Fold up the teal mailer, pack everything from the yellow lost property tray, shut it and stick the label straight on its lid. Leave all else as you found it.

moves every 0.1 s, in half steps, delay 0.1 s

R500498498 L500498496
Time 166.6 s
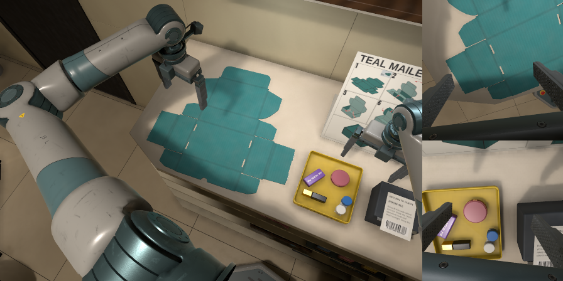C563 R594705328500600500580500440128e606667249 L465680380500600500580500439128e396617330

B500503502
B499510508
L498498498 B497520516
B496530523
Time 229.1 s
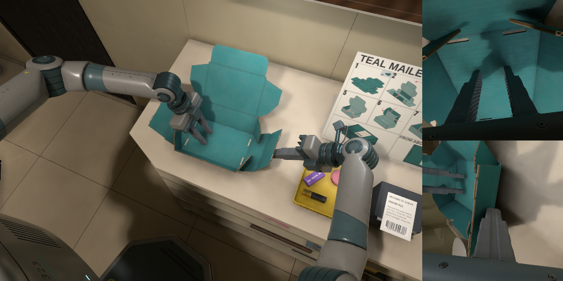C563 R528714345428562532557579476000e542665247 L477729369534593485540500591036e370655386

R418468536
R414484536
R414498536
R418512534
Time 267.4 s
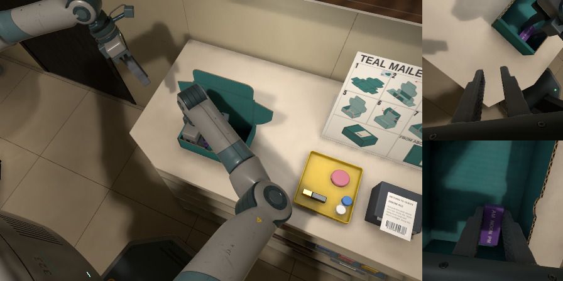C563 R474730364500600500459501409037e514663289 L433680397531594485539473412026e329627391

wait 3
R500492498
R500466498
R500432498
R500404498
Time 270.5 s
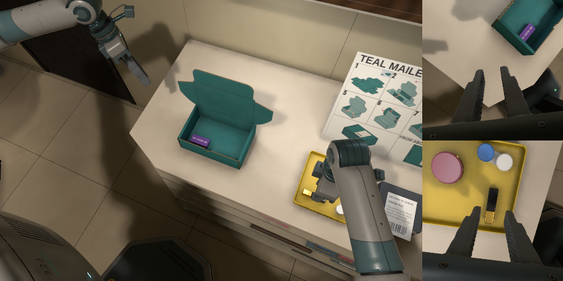C563 R560715313500600500458500409038e556646228 L433680396531594485539473412026e329627391

R498498498
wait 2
R500518500500498500496
R500540502
R500554500500498500500
R502554500502498500500
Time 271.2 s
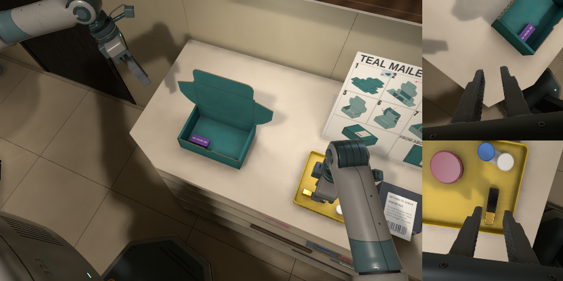C563 R559718313500600500459500409034e555647228 L433680396531594485539473412026e329627391

R502550500
R500546500
R498530498
R500514498
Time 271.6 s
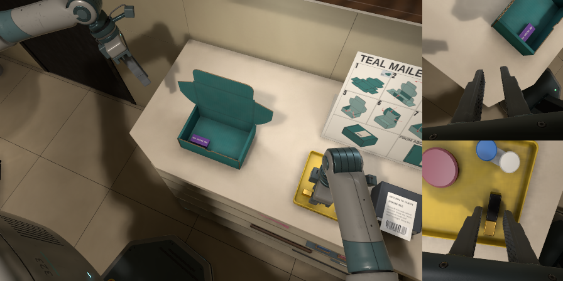C563 R560727314500600500460500409034e554652228 L433680396531594485539473412026e329627391

hold
hold
hold
R498498498500500500479
hold
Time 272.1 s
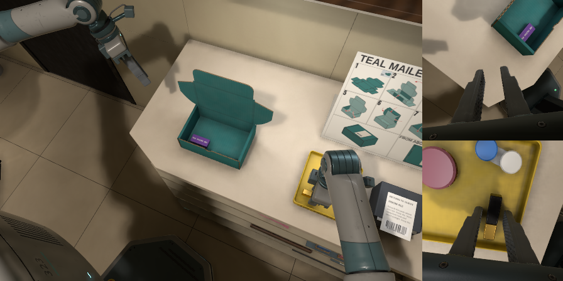C563 R560729314500600500460500409034e553653228 L433680396531594485539473412026e329627391

hold
hold
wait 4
R500494498
R500470498
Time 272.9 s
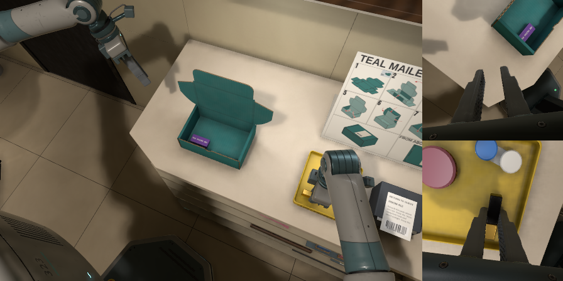C563 R560729314500600500460500409017e553653228 L433680396531594485539473412026e329627391

R498440498e512472505
R488414505e515462509
R473404512
R442410530
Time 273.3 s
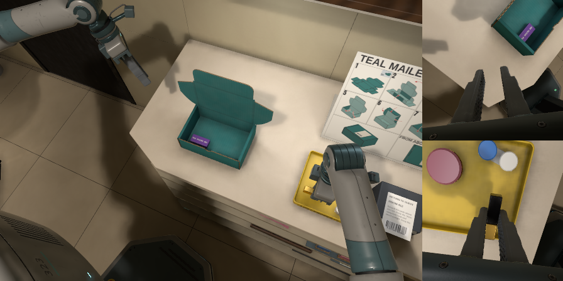C563 R559719314500600501460501409017e555649228 L433680396531594485539473412026e329627391

R411424550
R386440566
R375452573e477502598
R369468573e469508604
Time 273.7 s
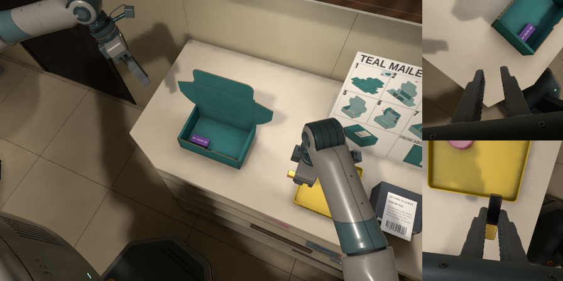C563 R546707322500600501460501409017e555646236 L433680396531594485539473412026e329627391

R367482575e459512609
R367498573500502500500
R367508575
R367516575
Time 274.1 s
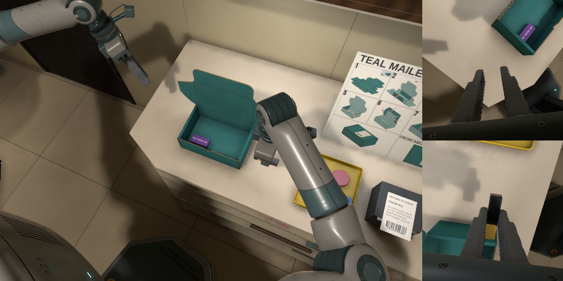C563 R520704337501600500459500409017e548648255 L433680397531594485539473412026e329627391

R371518575
R386516564e432516589
R407514550e443510570
R444508530502500502500
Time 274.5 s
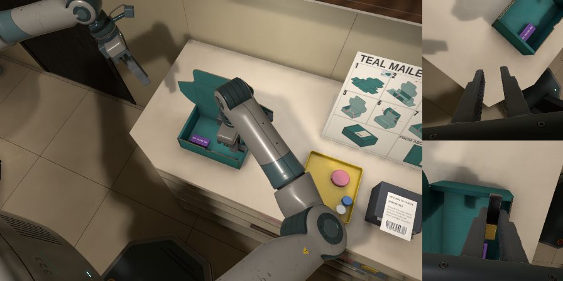C563 R498707350501600499459500409017e536653273 L433680397531594485539473412026e329627391

R475502512
hold
hold
hold
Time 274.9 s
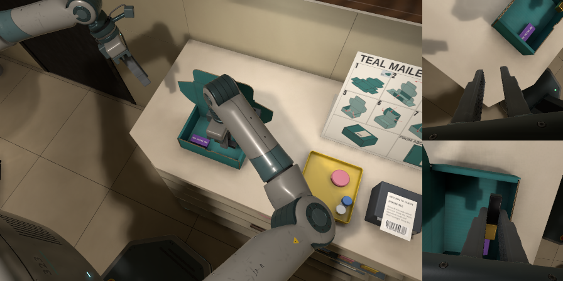C563 R494708353500600500459500409017e532653278 L433680396531594485539473412026e329627391

hold
hold
R502532498
R504564500
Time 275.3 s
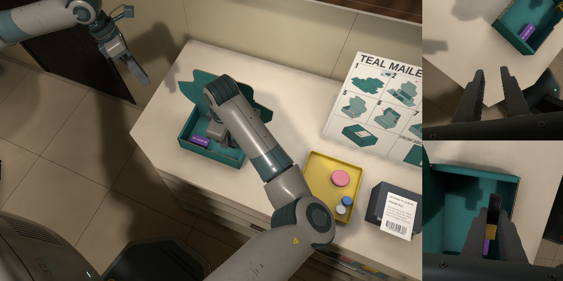C563 R493708353500600500459500409017e532653278 L433680397531594485539473412026e329627391

R504594498
R504596498
R502582496
R500558498e488520497
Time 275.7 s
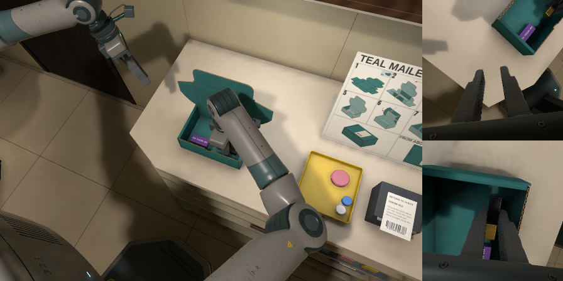C563 R494722353500600500459500409017e529660276 L433680397531594485539473412026e329627391

R500532498
hold
hold
hold
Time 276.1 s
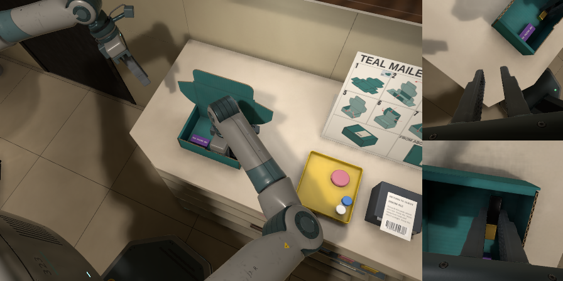C563 R494730354500600500459500409017e528663275 L433680397531594485539473412026e329627391

hold
hold
R502498496
hold
R502498496
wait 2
R500498498500502500510
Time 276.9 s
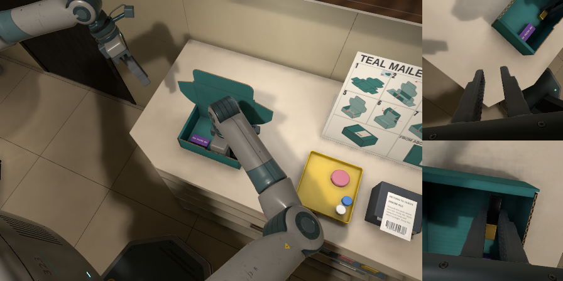C563 R494730353500600500459500409017e528663275 L433680397531594485539473412026e329627391

R500498498500502500509
hold
hold
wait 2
R500482496
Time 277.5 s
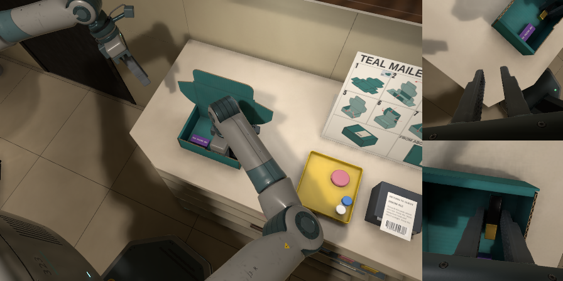C563 R494730353500600500458500409026e528663275 L433680397531594485539473412026e329627391

R500452496
R500420496
R500398496
R511394489500494500500e527450510
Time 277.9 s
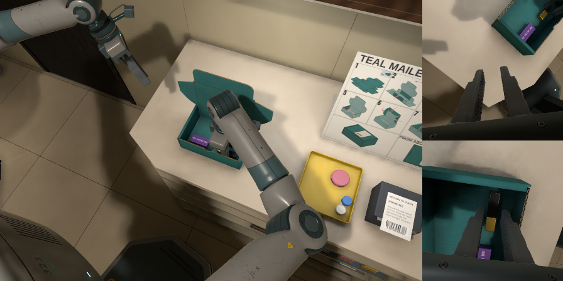C563 R494721353500600500458500409026e529660275 L433680397531594485539473412026e329627391

R535398478500484500500e540444497
R567420459500470500500e556446468
R604450441498458500500
R627474427498448500500
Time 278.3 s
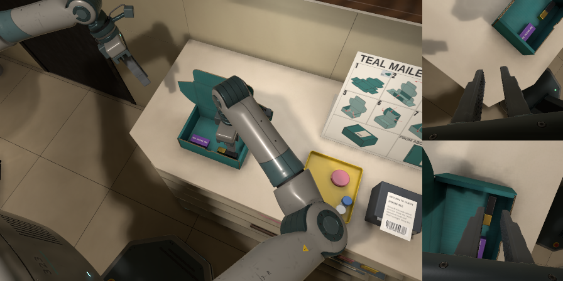C563 R501705349500600501469501405026e536651274 L433680397531594485539473412026e329627391

R639488422500444500500
R639494422500442500500
R639500422500442500500
R639508424498442500500e548468405
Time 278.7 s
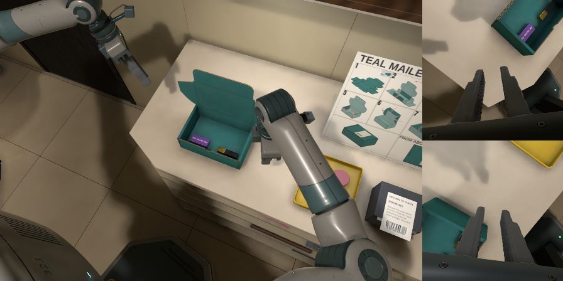C563 R525703336500600501503501400026e549645256 L433680396531594485539473412026e329627391

R639518424500442500500e540470409
R637526424500442500500
R637532422500442498500
R635536423500444498500
